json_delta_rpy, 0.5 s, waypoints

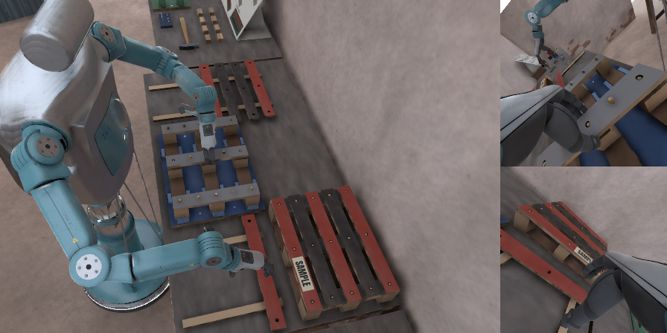R 580 -360 147, 0 0 -100, 98 20 0, 82, tips 15 -2 125, 21 95 126, 4 95 126. L 402 101 104, 1 1 -100, -29 96 0, 45, tips 15 -15 124, 21 -74 125, 4 -75 125. Base. Camera 557 -851 1245, 0 63 -78, 100 6 5

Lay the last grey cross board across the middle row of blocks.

{"right": {"position": {"x": -0.1, "y": 0.0, "z": 0.0}, "grip": 0.86, "thumb": {"thumb_x": 0.1, "thumb_y": 0.1, "thumb_z": 0.0}, "index": {"index_x": 0.0, "index_y": 0.2, "index_z": 0.0}, "middle": {"middle_x": 0.0, "middle_y": 0.2, "middle_z": 0.0}}, "left": {"position": {"x": 0.0, "y": -0.1, "z": -12.7}, "grip": 0.30, "thumb": {"thumb_x": 1.0, "thumb_y": -19.3, "thumb_z": -3.0}, "index": {"index_x": -0.4, "index_y": 12.0, "index_z": -2.0}, "middle": {"middle_x": 0.2, "middle_y": 8.0, "middle_z": -2.0}}, "base": {"forward": -0.1, "left": 0.2, "turn_left": 0.0}}
